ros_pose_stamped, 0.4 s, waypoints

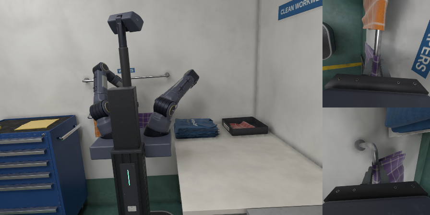R 565 -151 966, 82 2 -57, -57 -2 -82, 20. L 562 84 969, 37 1 -93, 93 3 37, 20. Base. Camera -1236 -261 1420, 97 6 -22, 5 -100 -7
right_pose: {position: {x: 0.5649, y: -0.1510, z: 0.9659}, orientation: {x: -0.636, y: 0.617, z: -0.324, w: 0.331}}
right_gripper: {position: 0.0202}
left_pose: {position: {x: 0.5623, y: 0.0842, z: 0.9695}, orientation: {x: 0.683, y: 0.705, z: 0.136, w: 0.131}}
left_gripper: {position: 0.0199}
base: {forward: 0.0000, left: 0.0000, turn_left: 0.000}

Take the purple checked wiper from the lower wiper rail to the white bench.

right_pose: {position: {x: 0.5549, y: -0.1512, z: 0.9711}, orientation: {x: -0.637, y: 0.619, z: -0.321, w: 0.330}}
right_gripper: {position: 0.0090}
left_pose: {position: {x: 0.5589, y: 0.0838, z: 0.9796}, orientation: {x: 0.683, y: 0.705, z: 0.138, w: 0.135}}
left_gripper: {position: 0.0082}
base: {forward: -0.0005, left: 0.0000, turn_left: 0.000}
